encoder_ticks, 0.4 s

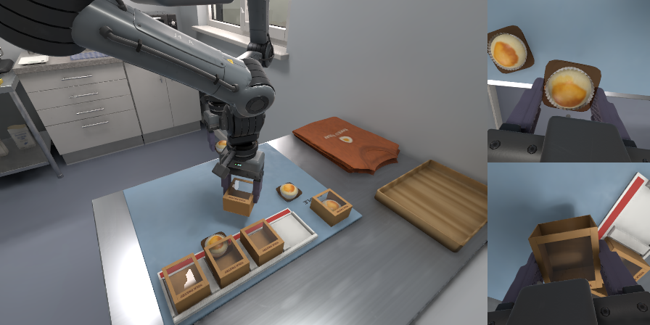R joints 68 32 -108 98 -63 -23 38, 378 -152 108, -1 0 -100, 90 43 -1, 68. L joints -5 17 -71 111 12 -93 40, 153 -18 94, 0 0 -100, -32 -95 0, 61. Torso joints 603. Base. Camera 688 -473 532, -55 58 -59, 72 69 1
2819,2410,815,3167,1336,1791,2486,68,1991,2242,1246,3311,2190,986,2506,61,603,0,0,2048

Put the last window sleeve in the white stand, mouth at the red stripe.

2885,2253,758,2927,1374,1945,2025,66,1991,2243,1246,3313,2190,984,2506,57,602,0,0,2048
